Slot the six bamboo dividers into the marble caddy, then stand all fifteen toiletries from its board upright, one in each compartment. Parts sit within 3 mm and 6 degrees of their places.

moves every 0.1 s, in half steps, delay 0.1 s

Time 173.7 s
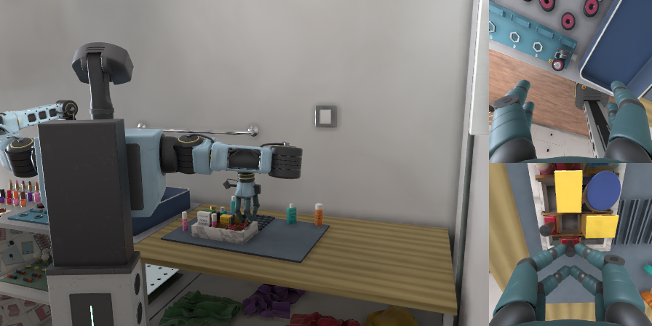C512 R501632623502600500544499590009t519488630i519512631m481505628r481493628e528568553 L330591671500600500600500500112t519566631i519434631m481434631r481566631e292547606

hold
Rt500505498i500492497m500495498r500505498
R501498498t500500499i500499500m500501500r500501500
Rt500498500i500502500m500502500r500498500
Rt500496500i500504500m500504500r500496500
hold
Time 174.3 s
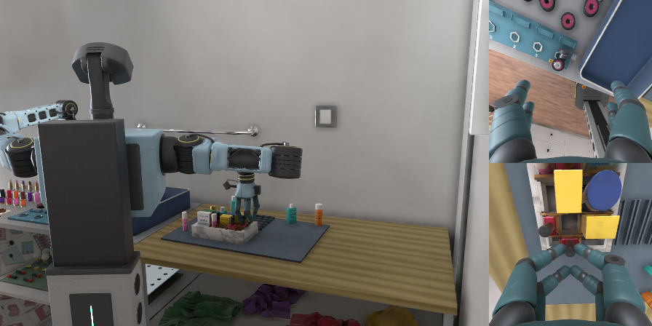C512 R501632623501600500544499590013t519485630i519514631m481507629r481492629e528568552 L330591671500600500600500500112t519566631i519434631m481434631r481566631e292547606

R499496497m500503500r500497500
R499486497i500502500m500506501r500495501
R498472499t500500501m500507502r500494502
R498458506t500500501m500506502
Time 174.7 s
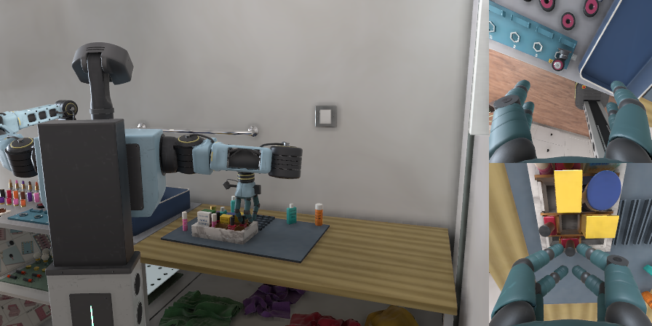C512 R501631623501600500544499590018t519483630i519517631m481512629r481487629e528568552 L330591671500600500600500500112t519566631i519434631m481434631r481566631e292547606

R496450516t500497500i500504500m500507501r500493501
R493452540t500496500m500506501r500495501
R488460570t500497500
R485470603
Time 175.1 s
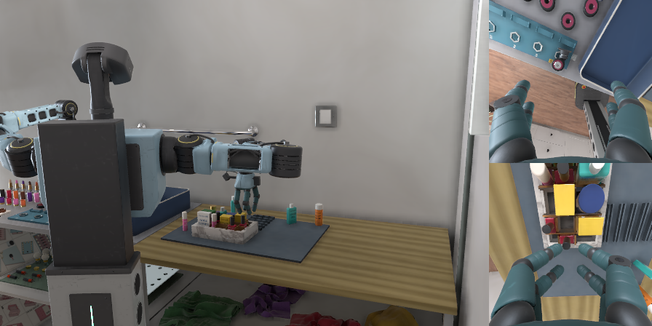C512 R500623628501600501544499590025t519480631i519520631m481519631r481481631e529565559 L330591671500600500600500500112t519566631i519434631m481434631r481566631e292547606

R481480625r500499500
R478488637502500501500r500499500e475454636
R477492641502498501500e461456637
R477496641e449462630
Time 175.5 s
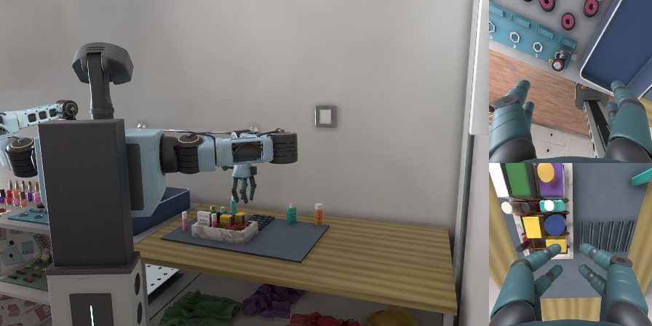C512 R497620651501600499544500590026t519479631i519521631m481521631r481479631e525558583 L330591672500600500600500500112t519566631i519434631m481434631r481566631e292547606

R478500639e435476627
R479502635e425486619
R480504627e418498610
R483508609504498501500e418502593
